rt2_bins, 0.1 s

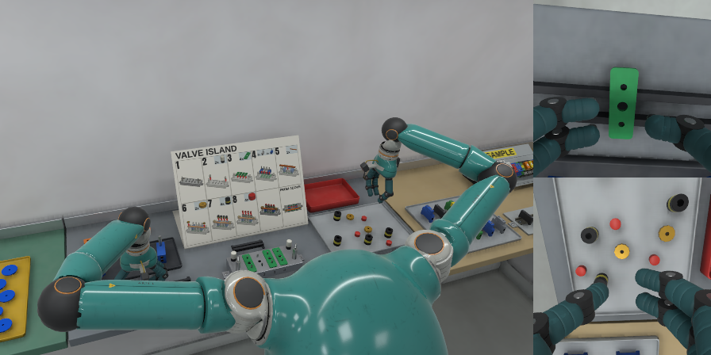R 434 -335 156, 0 0 -100, 100 1 0, 22, tips 0 -20 145, 12 19 146, -12 19 147. L 373 408 34, 0 1 -100, -3 100 1, 33, tips 0 26 129, 12 -25 131, -12 -25 131. Base. Camera -485 438 982, 76 -32 -57, -35 -94 7

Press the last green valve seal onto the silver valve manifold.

0 128 128 128 128 128 128 210 128 128 128 128 128 128 128 128 128 128 128 123 128 128 128 187 128 128 128 128 128 128 128 128 128 128 128 128
